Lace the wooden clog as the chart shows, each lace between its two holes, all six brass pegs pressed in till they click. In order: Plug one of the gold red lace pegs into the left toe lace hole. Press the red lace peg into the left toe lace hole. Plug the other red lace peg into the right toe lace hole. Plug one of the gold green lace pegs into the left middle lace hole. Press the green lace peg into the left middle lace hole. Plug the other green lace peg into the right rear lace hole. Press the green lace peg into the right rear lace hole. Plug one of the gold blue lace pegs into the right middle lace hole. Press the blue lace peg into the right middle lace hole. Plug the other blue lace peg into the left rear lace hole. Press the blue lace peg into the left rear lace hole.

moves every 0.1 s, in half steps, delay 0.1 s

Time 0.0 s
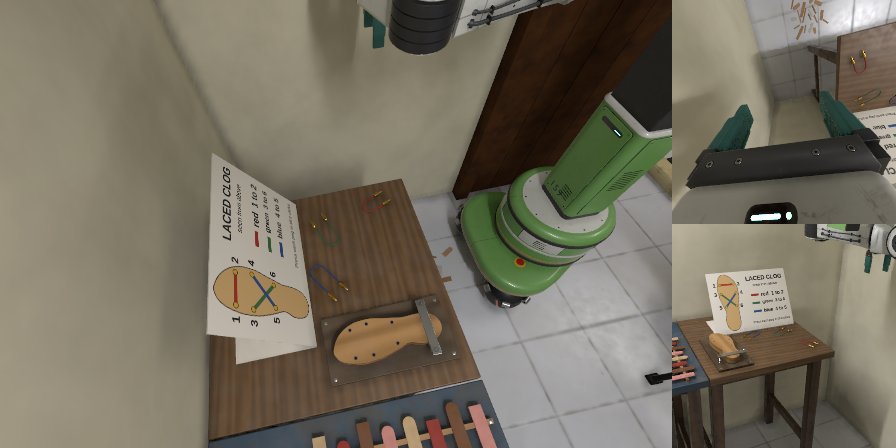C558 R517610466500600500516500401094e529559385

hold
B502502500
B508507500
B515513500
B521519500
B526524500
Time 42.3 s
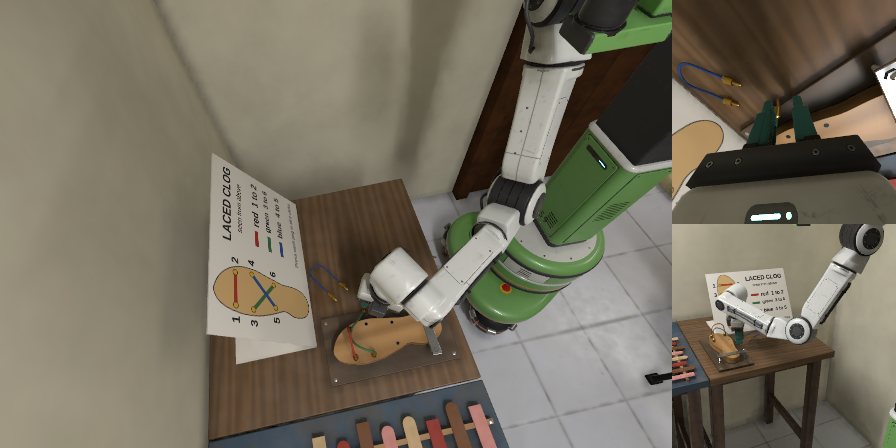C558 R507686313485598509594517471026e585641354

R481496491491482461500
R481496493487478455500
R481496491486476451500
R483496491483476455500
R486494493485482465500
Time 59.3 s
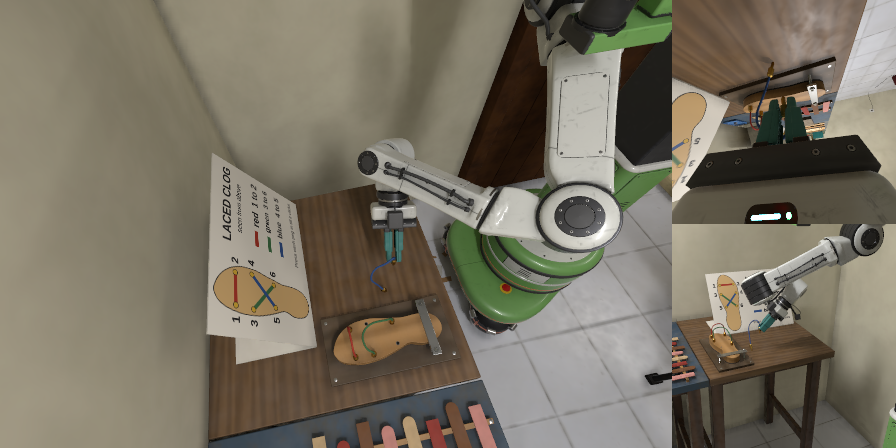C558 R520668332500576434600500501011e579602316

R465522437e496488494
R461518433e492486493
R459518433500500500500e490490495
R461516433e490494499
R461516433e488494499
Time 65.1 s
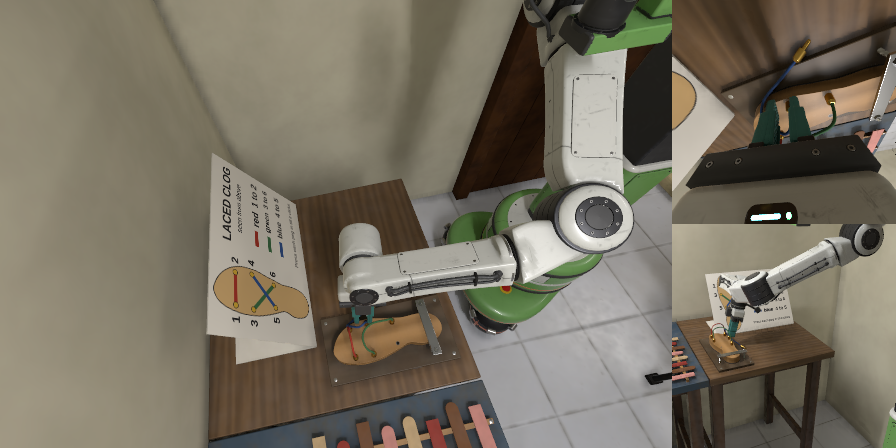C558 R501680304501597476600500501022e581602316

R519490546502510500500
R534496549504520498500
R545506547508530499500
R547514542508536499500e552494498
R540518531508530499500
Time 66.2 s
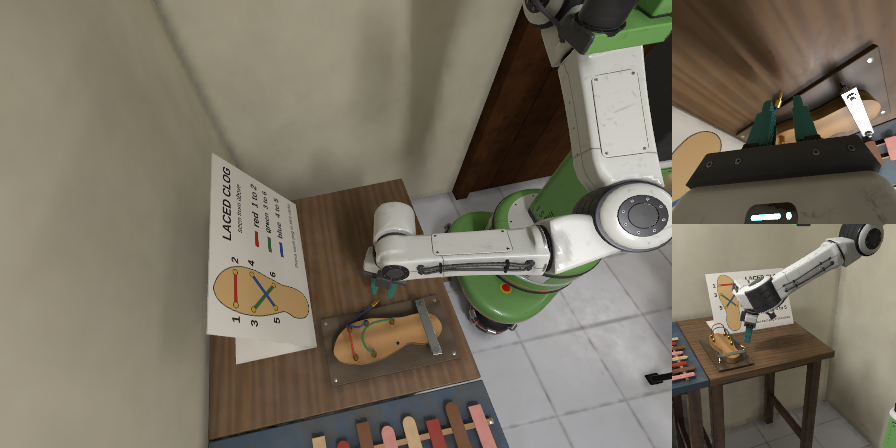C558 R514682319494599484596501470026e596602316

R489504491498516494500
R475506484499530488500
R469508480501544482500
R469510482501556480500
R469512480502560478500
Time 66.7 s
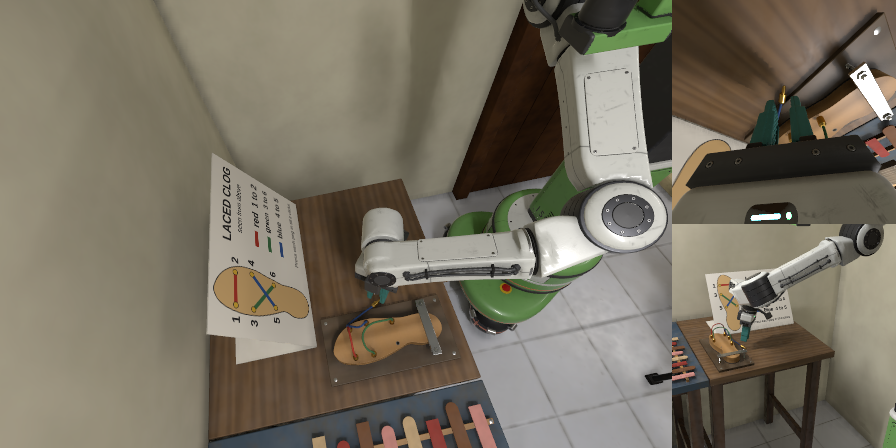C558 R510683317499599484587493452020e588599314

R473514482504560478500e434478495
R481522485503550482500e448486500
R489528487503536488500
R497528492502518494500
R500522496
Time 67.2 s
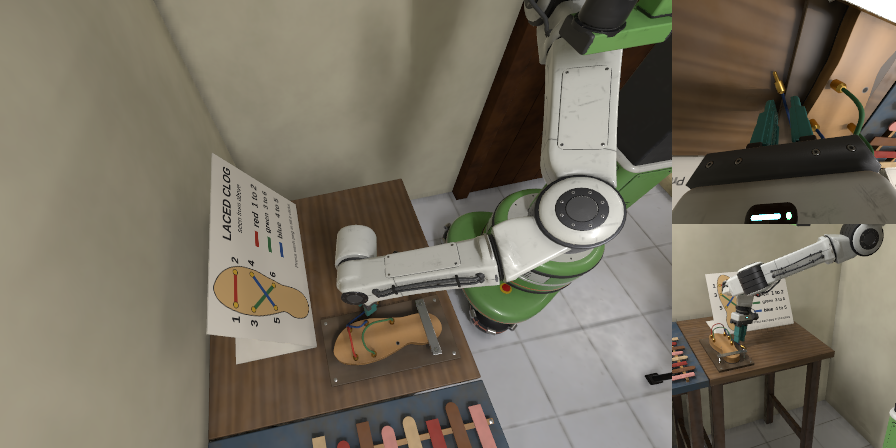C558 R504688312509598485554483418020e574596314

hold
R500504502
hold
hold
R500498500498500500480
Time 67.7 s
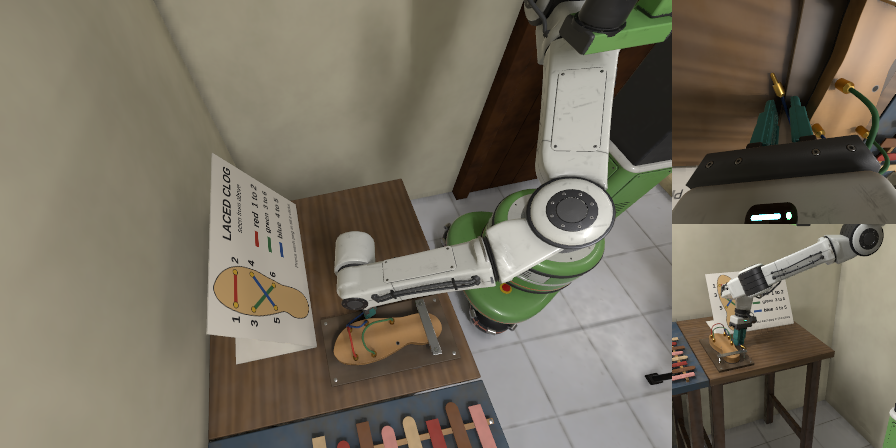C558 R504691312509599485552483416020e573597315

hold
R500500500500500500500
hold
hold
hold
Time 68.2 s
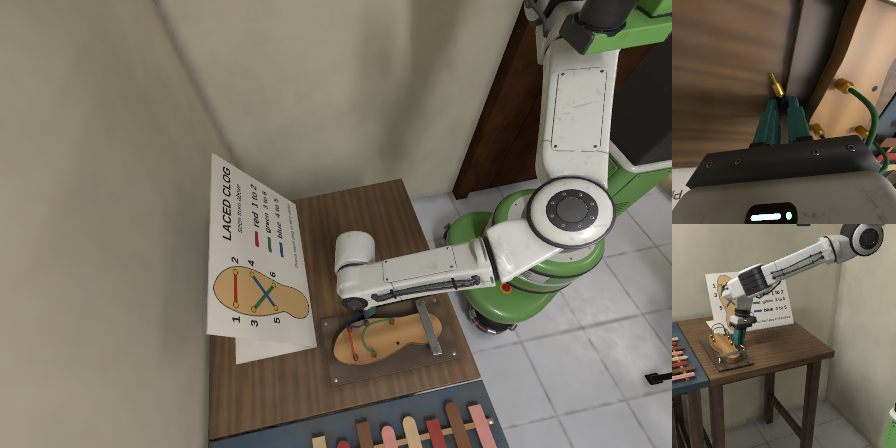C558 R504691312509599485552483416012e573597315

hold
hold
R505496492
R504482494
R508468499498498498500
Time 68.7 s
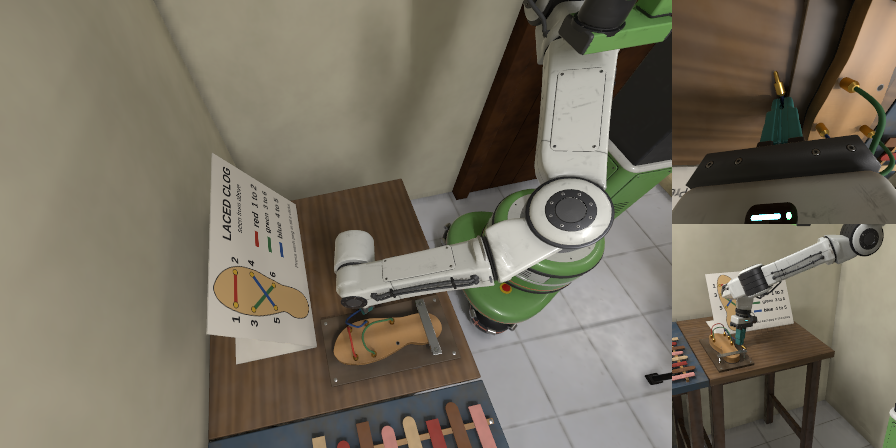C558 R504691313509599486551484416004e573598315

R519476517510490497500
R534500531521482494500
R540520533531472492500
R538530529535468489500e515536515
R525534520533472488500e497532516
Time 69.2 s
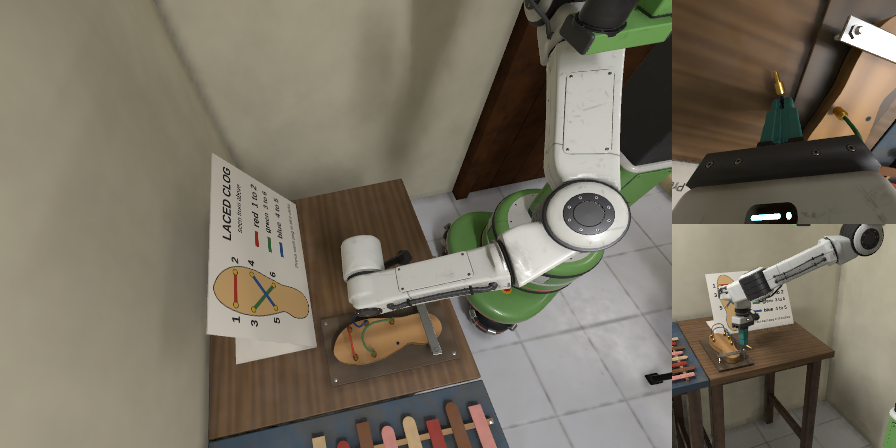C558 R512691318516598507566495425004e579601316

R511530509525480490500
R502518504512488495500
hold
hold
R502502502491500507500
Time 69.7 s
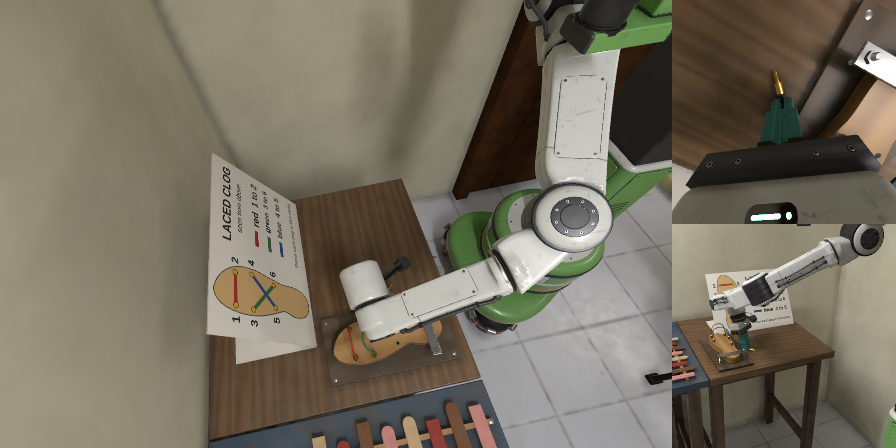C558 R513693319519596520573500432004e577604317

R502494500483498515500
R502488500474496522500
R502484502470496526500
R504484504468496528500
R506484506466496530500
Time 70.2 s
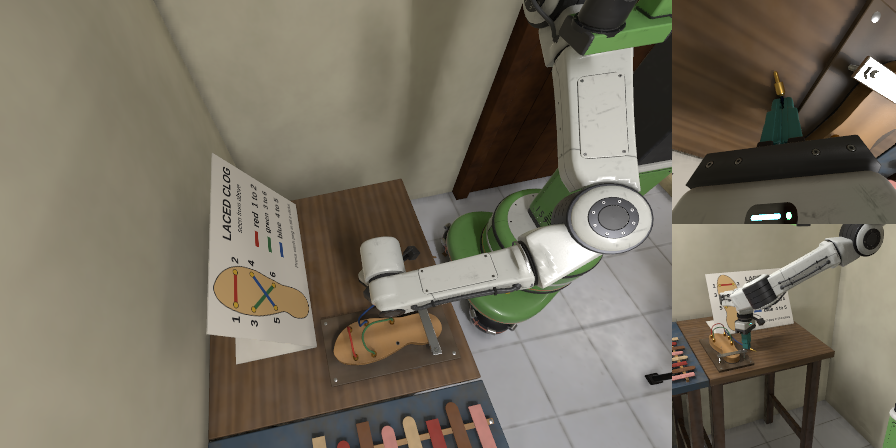C558 R514691319502600501575499434004e588603316

R507486509466496530500
R505486508468496528500
R504488506474498522500
R504492506481498517500
R502496502489498509500
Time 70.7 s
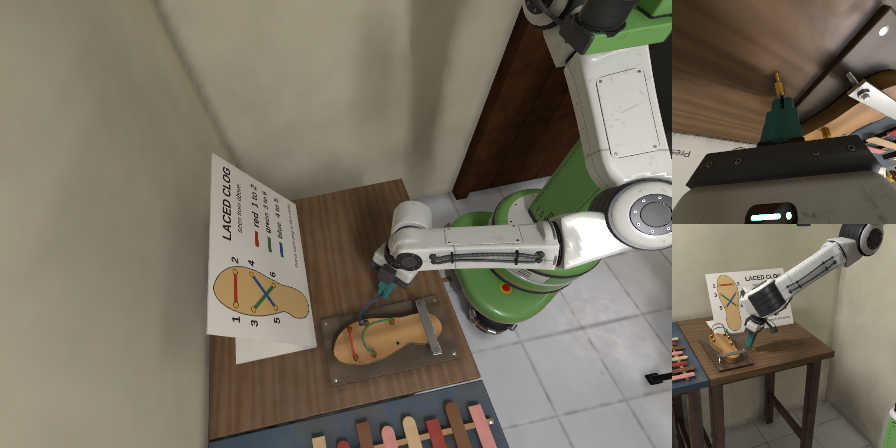C558 R515688321479594474577500436004e603603317

hold
R500500500
hold
R500500500500500500522
R500500500
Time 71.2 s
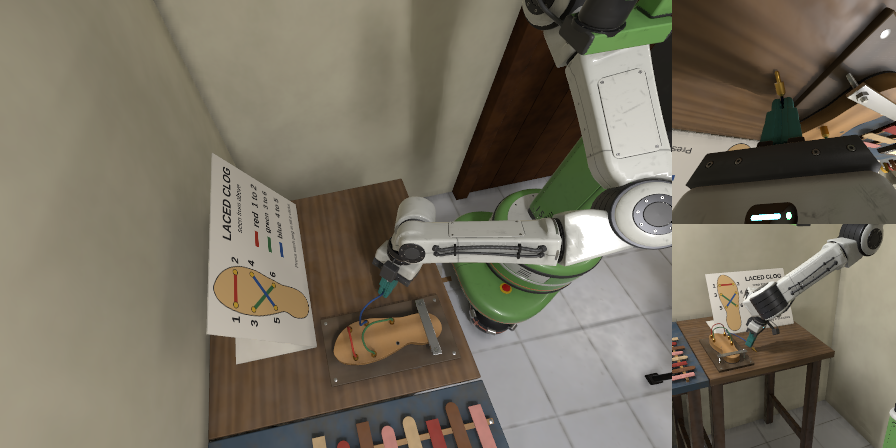C558 R515687321476593471577500437004e605604318

hold
hold
hold
hold
hold
hold
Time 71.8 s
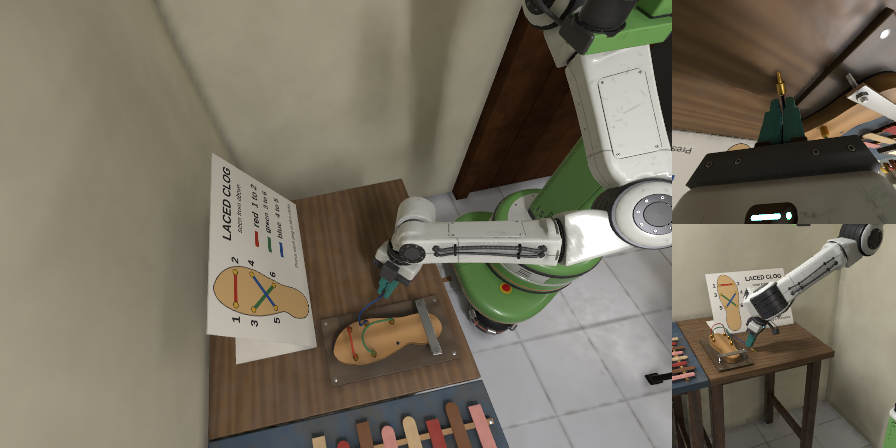C558 R515687321476593471577500437012e605604318

hold
hold
R500500502500500498500
R504498506506500494500
R507496509513500491500
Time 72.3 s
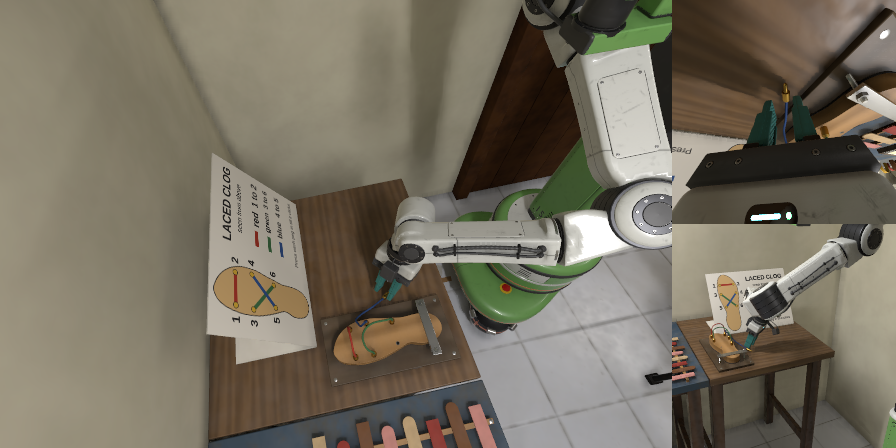C558 R515688321477593471577500437026e605604318

R509496511515500489500e487482489
R507496511513502489500e485484489
R505498508509500493500
hold
hold
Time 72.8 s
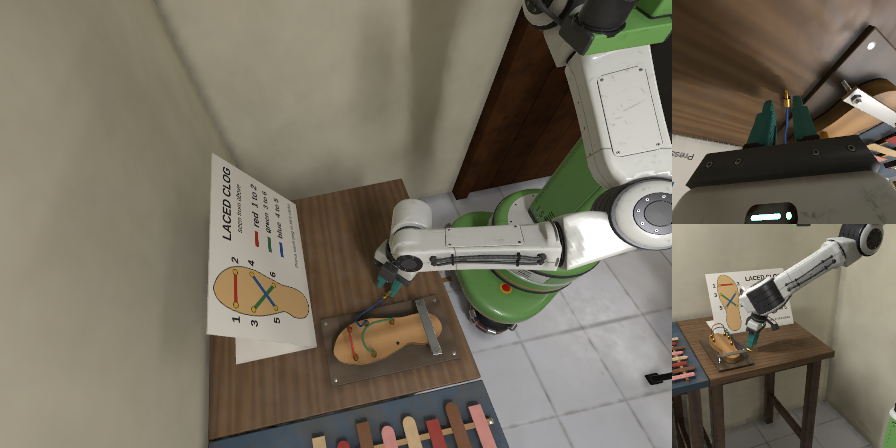C558 R517687323485597481577500437026e602601316

hold
R496502496503498490500
R493502491508494479500
R491502489510492469500
R493502489513490461500
R491502489513488459500
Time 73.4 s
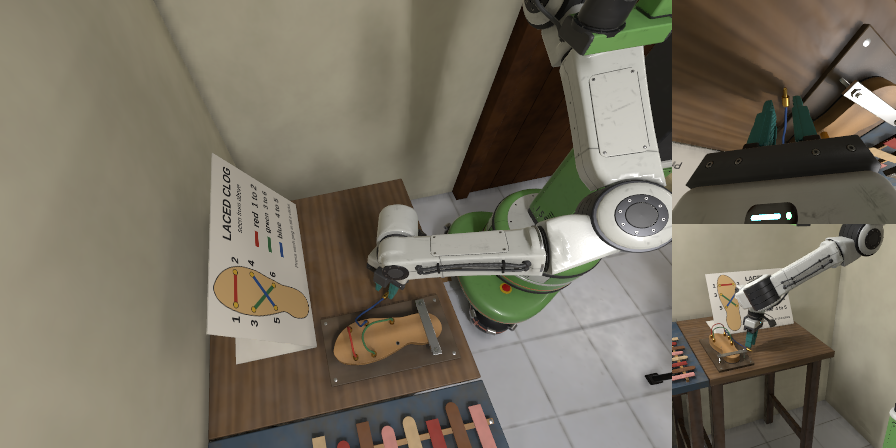C558 R516687322498599485579492439026e594600315

R491502491513488461500
R494500494511490467500
R496500496508492477500
R496500498503496486500
hold
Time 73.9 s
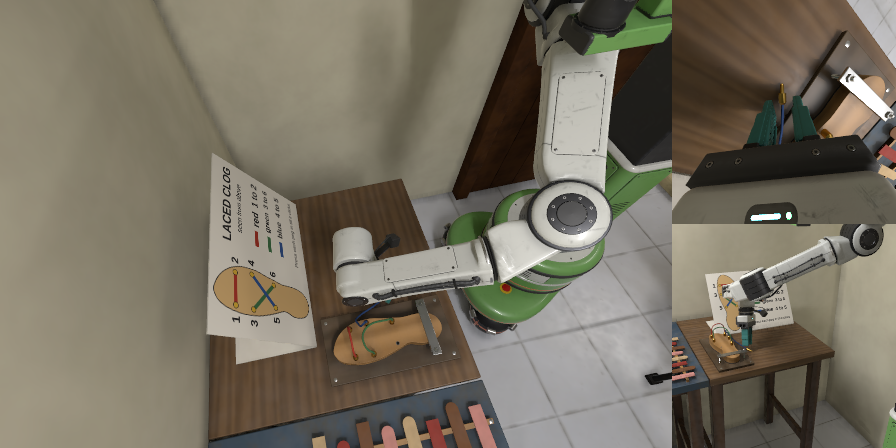C558 R515688319530595497579473445026e573601316

hold
hold
R504502502506506498494
R506504504512510497500
R508506505518514495500
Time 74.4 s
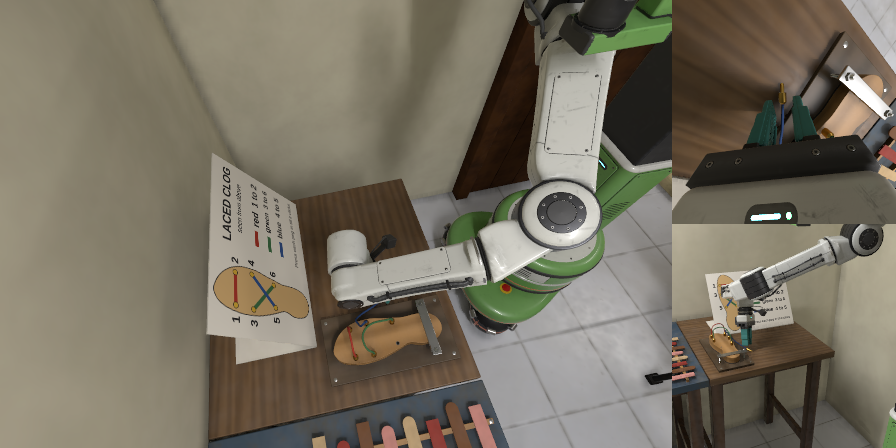C558 R515688319533594499578472444026e571601317

R506506506522518496500e492500503
R506506506524520496500
R506506504526520496500
R504508504526520496500
R502508502524518498500
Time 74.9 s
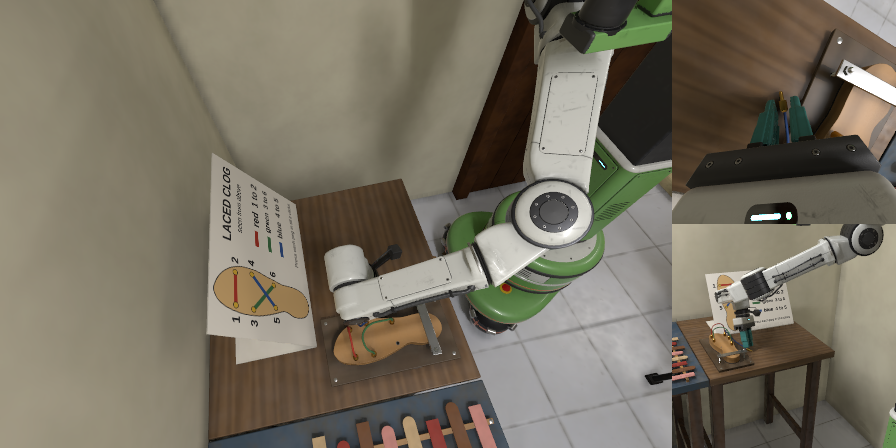C558 R516689321538592512566482427020e570602318

R502510502520516497500
R502510502516512499500
R500508502
R500504500
R500502500
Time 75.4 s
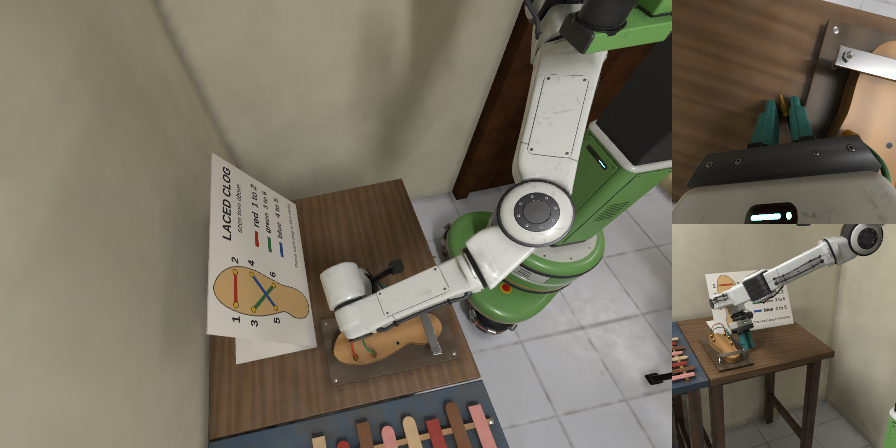C558 R517692321541588522557494418020e566604320

hold
R500500500
hold
R500500500500500500488
hold
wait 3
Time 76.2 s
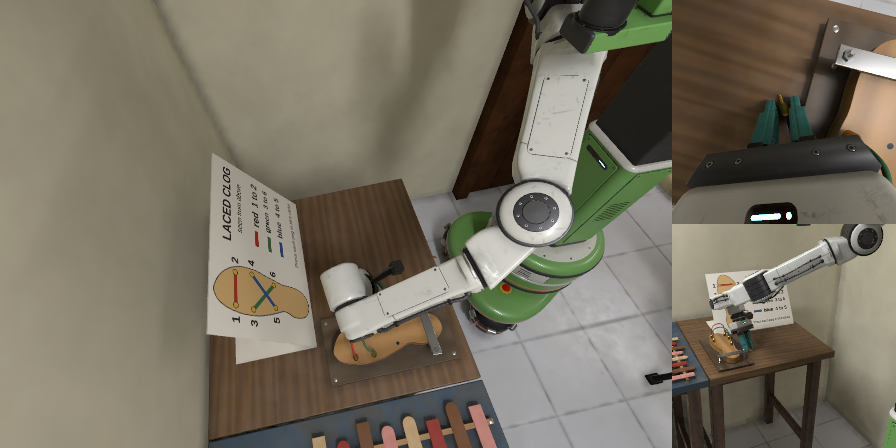C558 R517692321541588522557494418018e566604320

hold
R500496500
R504484502
R510468503
R516452503503504512500
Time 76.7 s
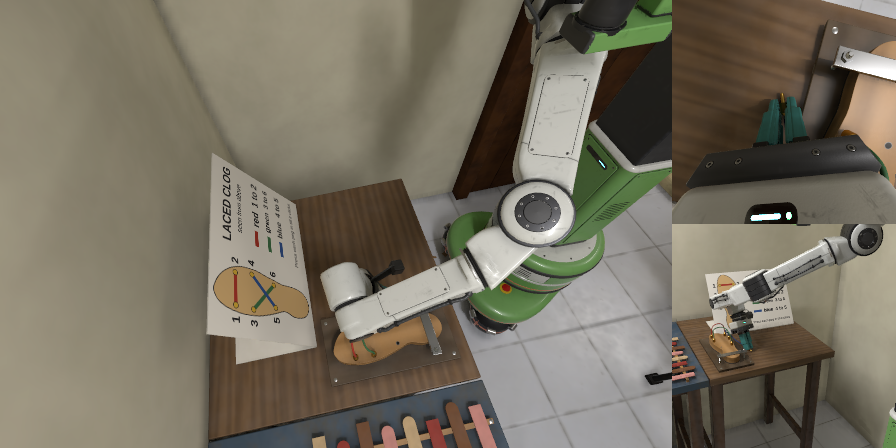C558 R517691321541588522557494418011e567604320

R518442501506510527500e586474470
R518436495507516541500e610472472
R517436491506520549500
R513436485506520553500
R512440477504522552500
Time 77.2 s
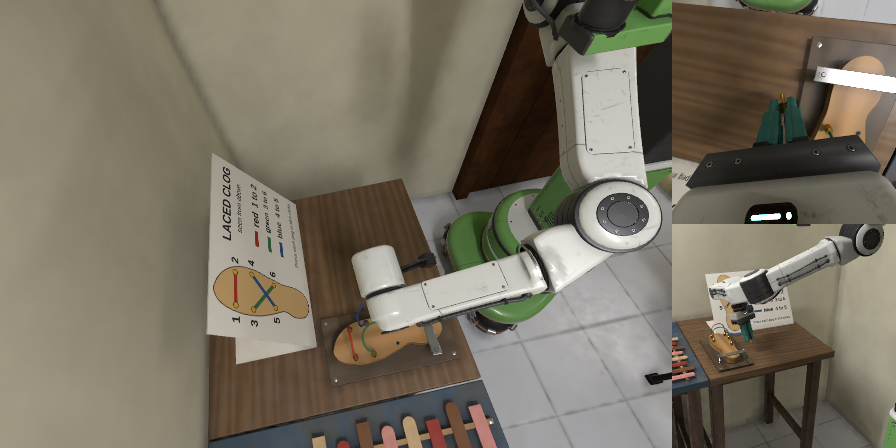C558 R522676320518596522547512412011e590598314

R509446467500522554500
R507452458496522554500
R506464448494520554500e586518536
R504476440490520553500
R505490436488520553500
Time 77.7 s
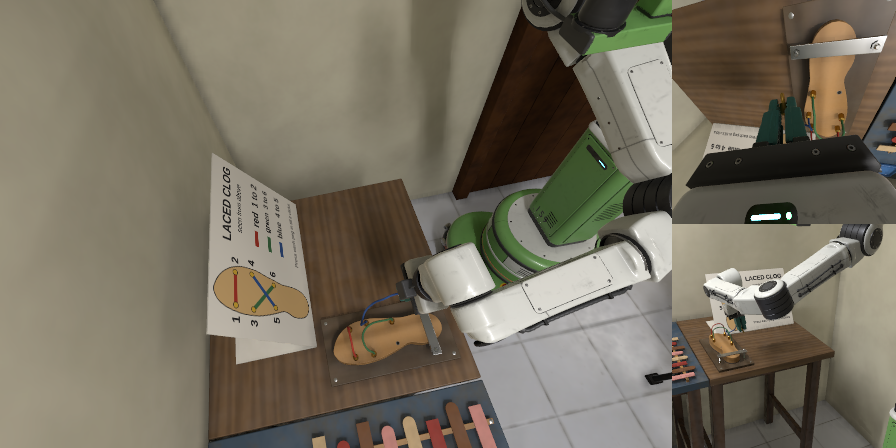C558 R524663310475594522518527405011e618600320

R503500436484518553500
R499510436482516553500
R494518441478516551500
R485536459479512545500
R478548476481510539500
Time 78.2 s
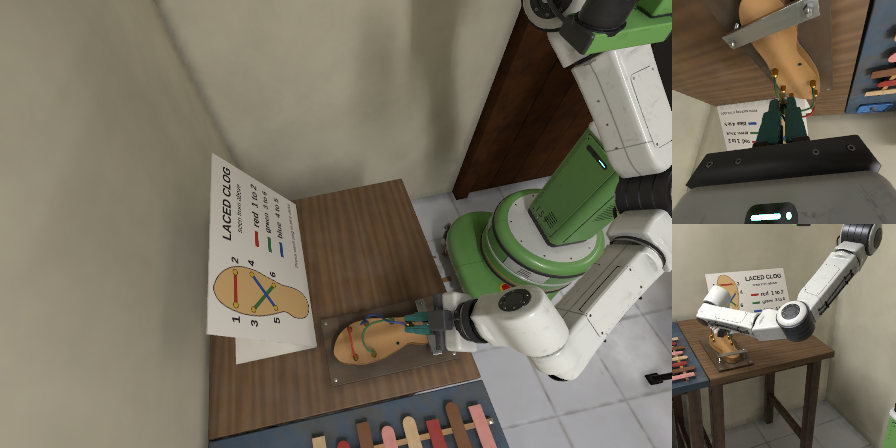C558 R524663294437576517491515402011e626615334

R479552490484506529500e475554542
R488548497488504521500
R496538502
R498526502498500504500
R498512500
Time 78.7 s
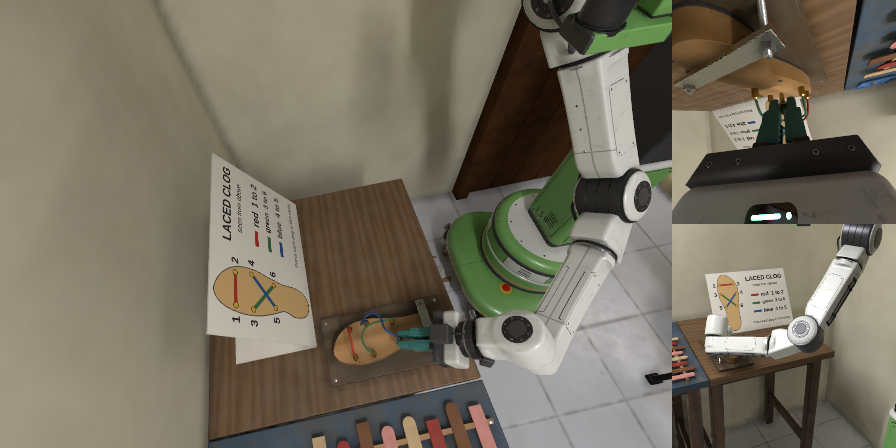C558 R520675290421560513484501401011e620628344

hold
hold
R500500502
R500502502500500500495
R500506502
R498510502
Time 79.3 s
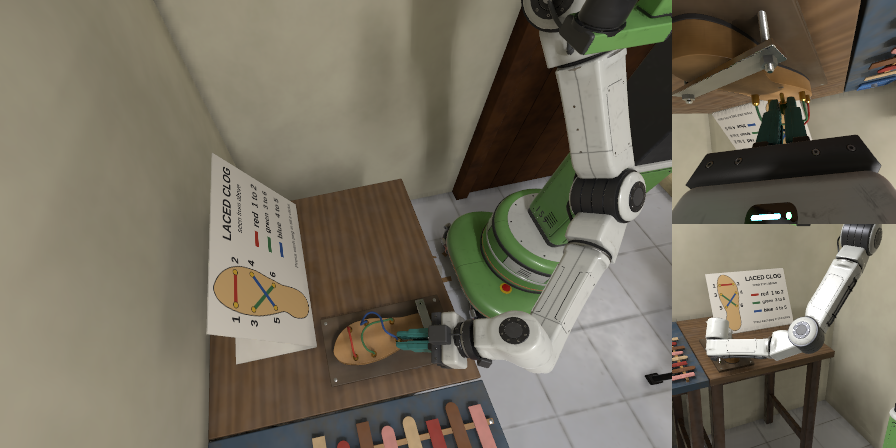C558 R520677290421560513484500401011e620629345

R498512502
R500512500
R500510500
R500510500
R500514500
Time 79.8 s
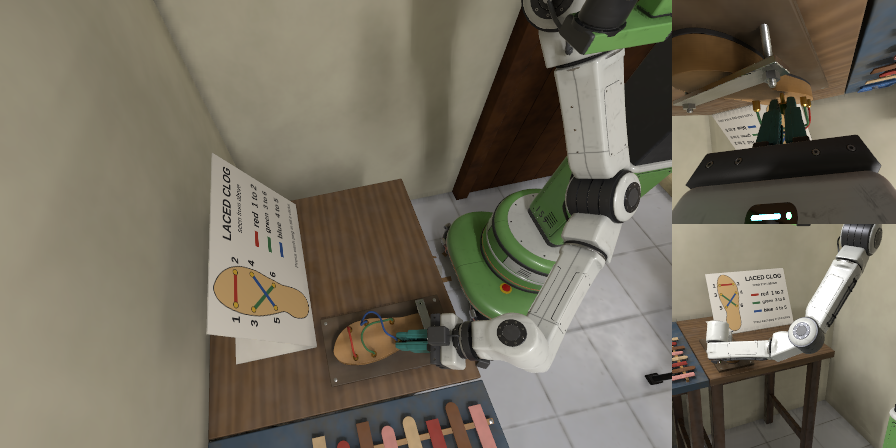C558 R520679290421560513484500401010e618630345

R500518500
hold
hold
hold
hold
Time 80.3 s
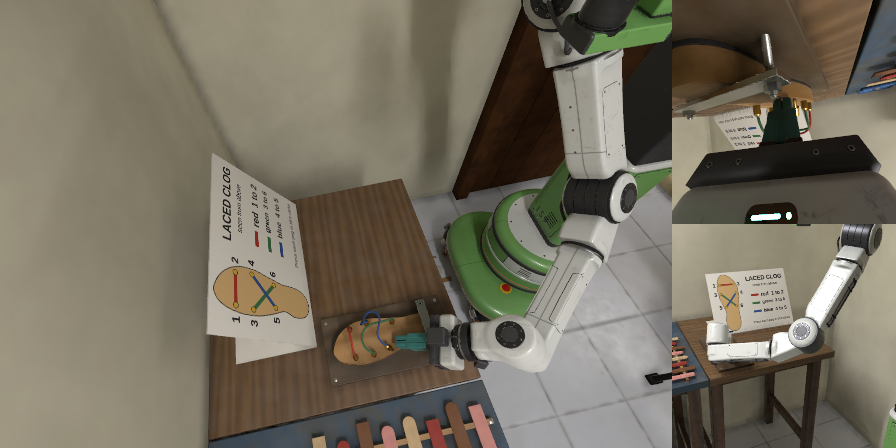C558 R520681290421560513484500401001e617630346

hold
hold
R500500500500500500500
hold
R500500500500500500495
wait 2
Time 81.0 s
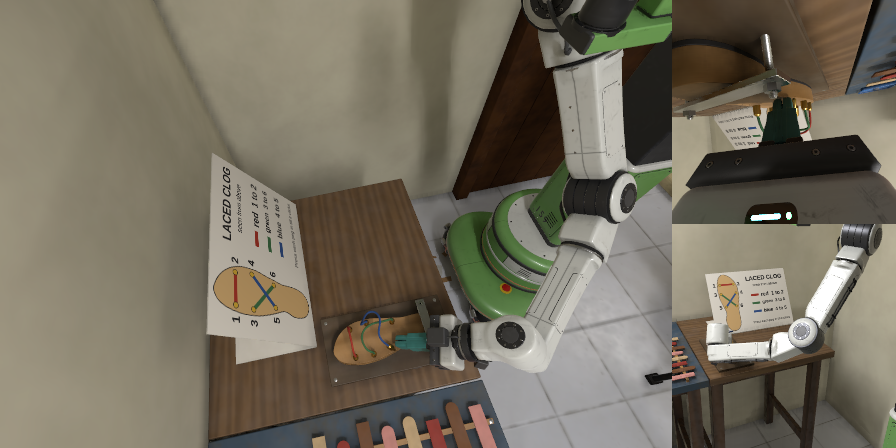C558 R520681290421559513483500401001e617630346

R508492501
R516482503498500498500
R516474503497504488500
R512474501494510475500
R508476501494514469500
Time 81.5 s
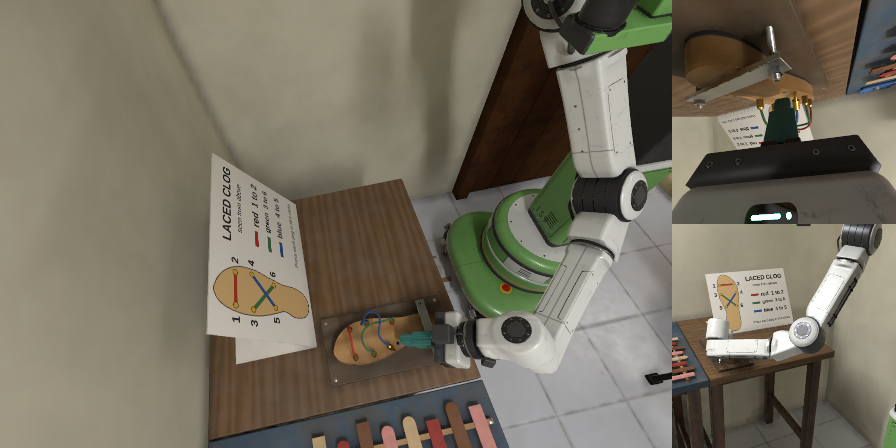C558 R523677291425564514482500402000e620629345

R506482502494514469500
R502490500496508480500
R500496500
hold
hold
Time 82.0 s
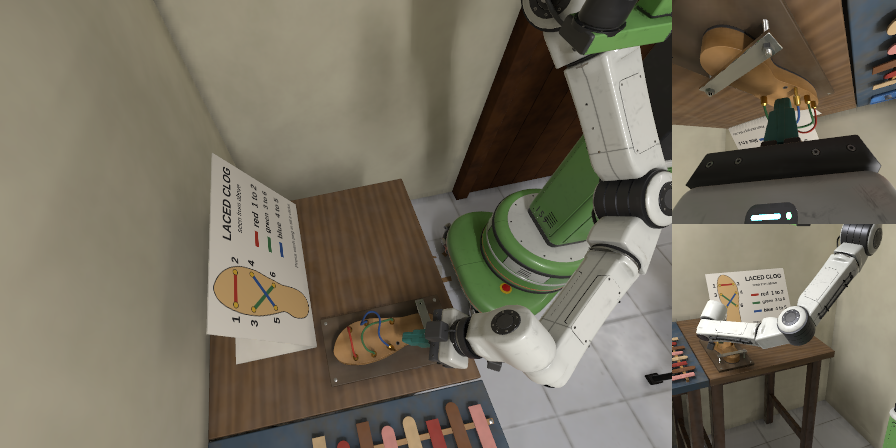C558 R524675291438577516474500403000e622619335

R499504492499504490522
R497506482496506478500e477458454
R494506477491510465500
R494508479489510459500
R487510485489512455500
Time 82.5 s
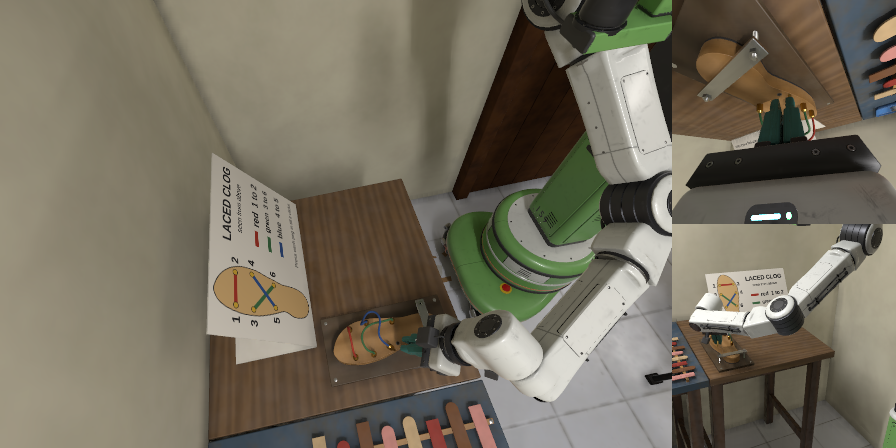C558 R523676287454588516469501405012e617612327

R482508493489512455500
R478508502489512455500
R477506508491512455500
R477504510493510463500
R479504510494506473500
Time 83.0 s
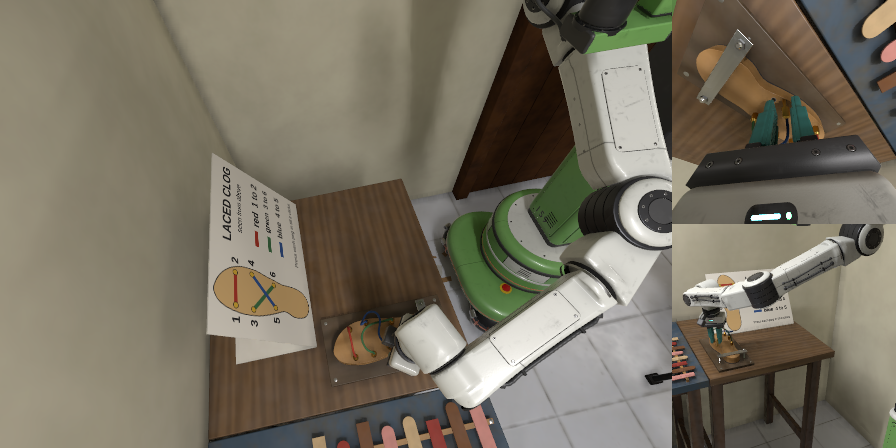C558 R518678286494599510460507408022e596598314

R481506509497502486500
R483504509e474494496
R487504507
R490502505
hold
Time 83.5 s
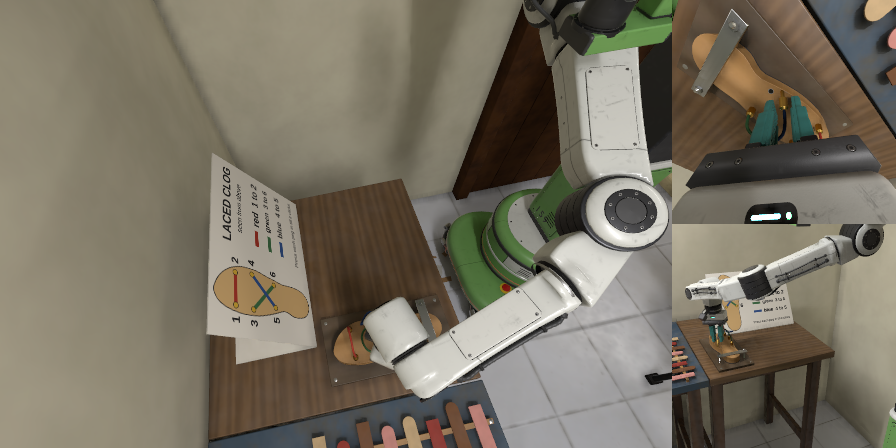C558 R514679288503600509460509409022e585595312

hold
hold
R500498502500500500486
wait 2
R500500500
hold
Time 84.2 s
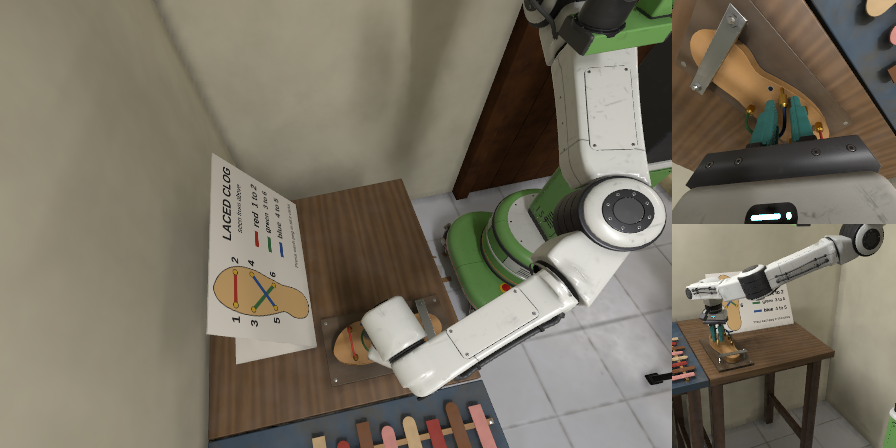C558 R513679289503600509460509409016e585595312

hold
R500496502500500502500
R502492502501500508497
R506486504505500518497
R512484507510500531497
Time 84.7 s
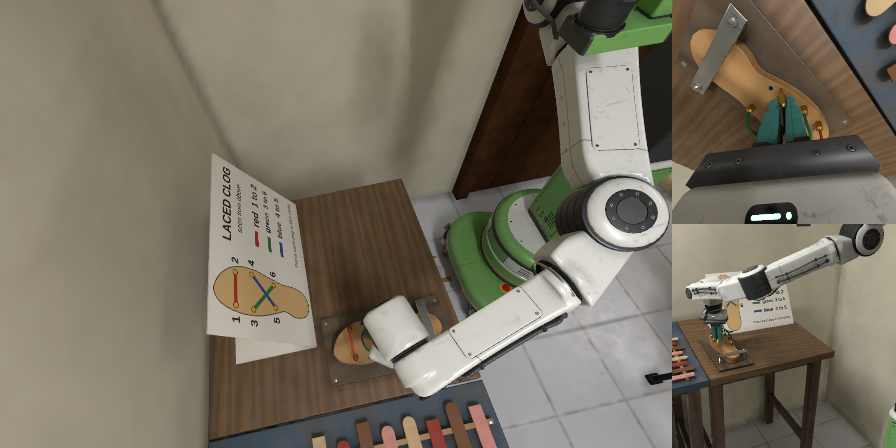C558 R513679289500600509459508409011e587596312

R515486509511500541497
R515488511513500547504
R513492509513500545500
R512496507509500537500e555542538
R508498505506500525500
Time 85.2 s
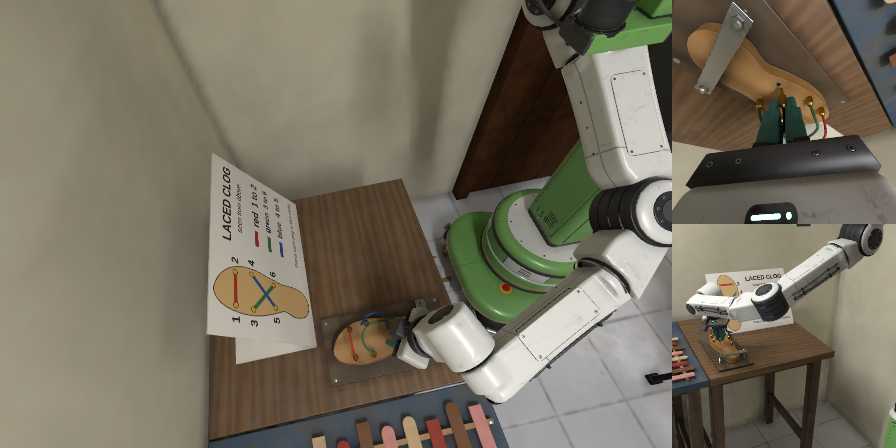C558 R517675291466592519457503410011e607606320

hold
hold
hold
hold
R500506502500500500490
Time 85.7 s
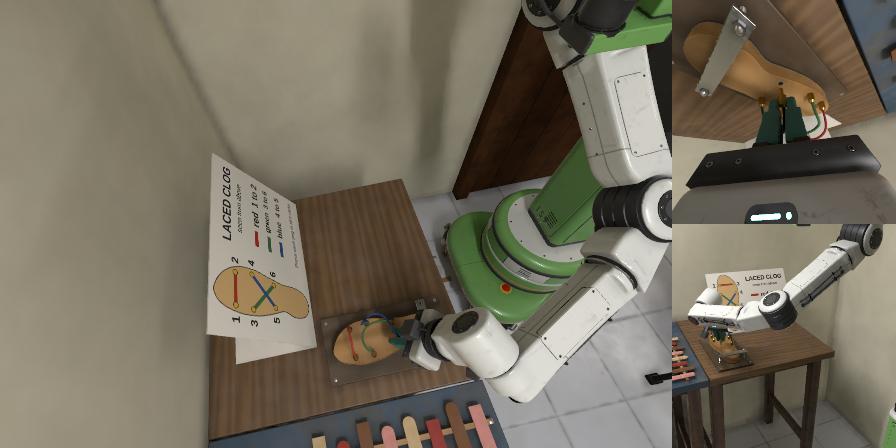C558 R518675291457588521457500410011e612610323

R500510502
R500512502
R500512500
R500512500
R500510500
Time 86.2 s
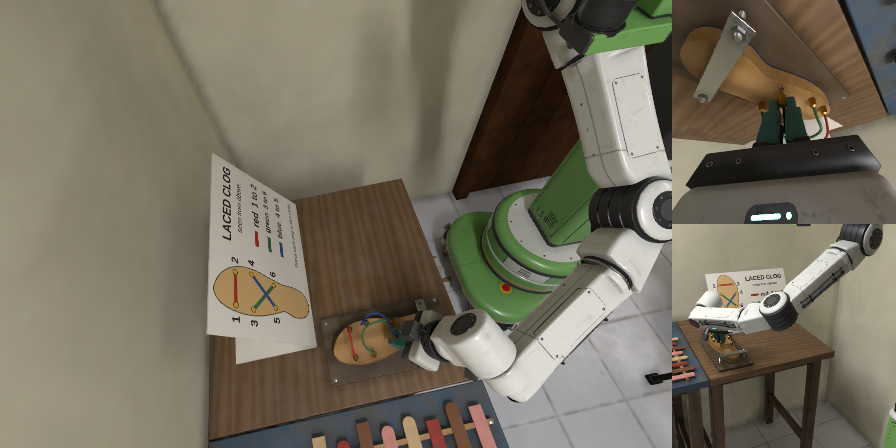C558 R518678291456587521457500410011e611611324

R500510502
R500512502
hold
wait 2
R500512502
R500520502
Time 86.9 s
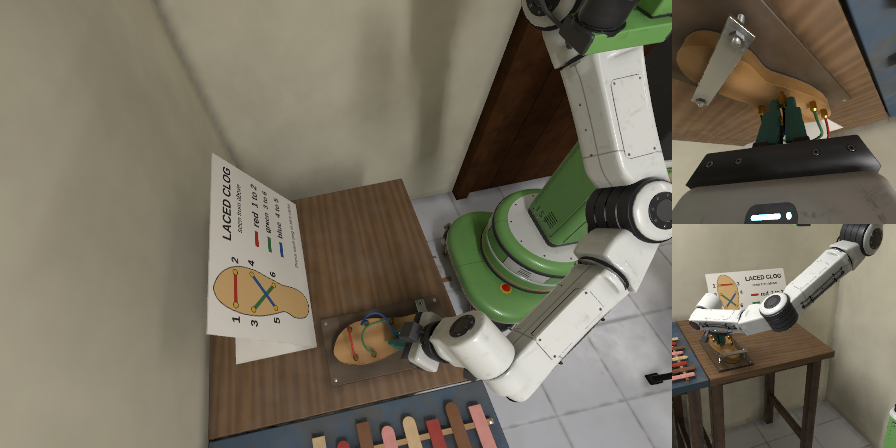C558 R518679291456587521457500410011e610612325

R500524502
R500524502
hold
hold
hold
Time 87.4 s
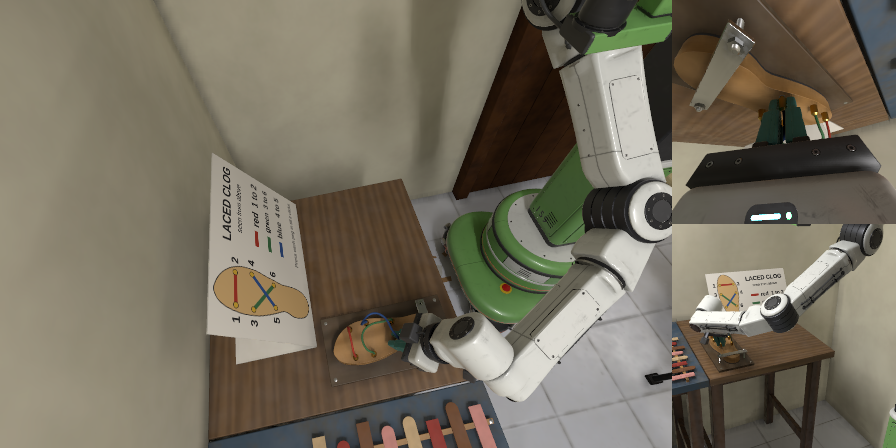C558 R518681291456587521457500410011e610613325

R500516502498500498510
R500516502498500498507
hold
hold
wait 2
R504498496496500494500
